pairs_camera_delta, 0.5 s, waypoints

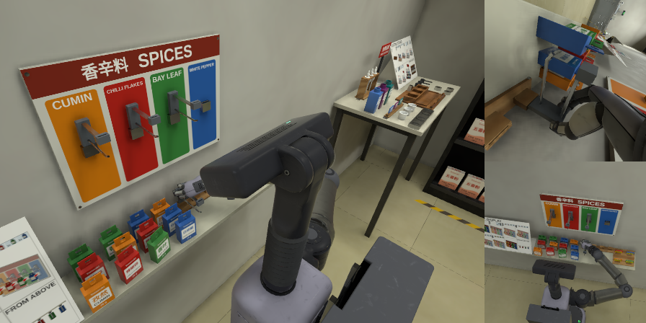R -204 96 964, -66 4 75, -68 41 -62, 23, tips 13 21 105, 20 56 105, 5 56 105, -8 34 50. Base. Camera 1522, 4 -81 -58

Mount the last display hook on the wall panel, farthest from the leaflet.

position x=+7 y=-34 z=-30 grip=-15 thumb thumb_x=+2 thumb_y=+20 thumb_z=-6 index index_x=-1 index_y=-10 index_z=-3 middle middle_x=+0 middle_y=-10 middle_z=-4 ring ring_x=+0 ring_y=+2 ring_z=-3
